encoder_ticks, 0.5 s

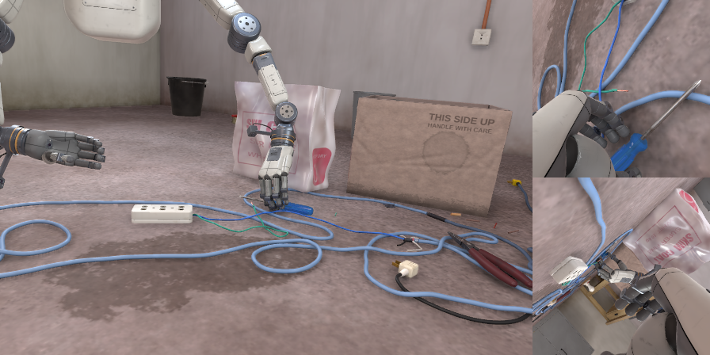R joints 26 20 -79 31 -5 66 -73, 391 -26 122, 74 67 3, -64 72 -28, 50, tips 15 14 124, 21 79 125, 4 79 125, -12 80 122, -27 82 109. L joints 32 41 -87 24 -14 28 56, 375 421 20, 2 28 -96, -72 67 18, 36, tips 15 -21 124, 21 -71 125, 4 -72 126, -13 -73 121, -28 -74 109. Torso joints 15. Camera 1246 157 329, -93 25 -26, 24 97 7
2342,2274,1154,2404,1994,2797,1216,50,15,14,124,21,79,125,4,79,125,-12,80,122,-27,82,109,2409,2519,1057,2321,1890,2368,2683,36,15,-21,124,21,-71,125,4,-72,126,-13,-73,121,-28,-74,109,15

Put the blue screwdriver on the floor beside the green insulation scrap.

2342,2275,1154,2406,1994,2797,1216,50,15,14,125,21,79,125,4,80,125,-12,80,122,-27,82,109,2451,2654,986,2584,1856,2244,2773,40,15,-21,125,21,-77,127,4,-72,126,-13,-73,121,-28,-74,109,15
